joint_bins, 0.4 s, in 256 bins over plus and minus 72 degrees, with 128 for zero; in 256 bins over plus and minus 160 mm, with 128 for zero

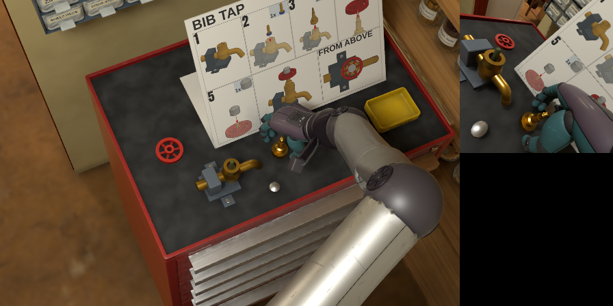R joints 54 77 30 72 17 30 -98, 583 -239 37, 0 0 -100, 81 59 1, 52, tips 15 13 124, 23 80 125, 7 80 125, -10 40 66, -21 39 60. Torso joints 964. Base. Camera 1 29 1300, 42 -11 -90, -19 -98 4

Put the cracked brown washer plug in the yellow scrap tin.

127 114 125 135 133 133 131 139 128 128 128 128 128 128 128 128 128 128 128 128 128 128 128 128 128 128 128
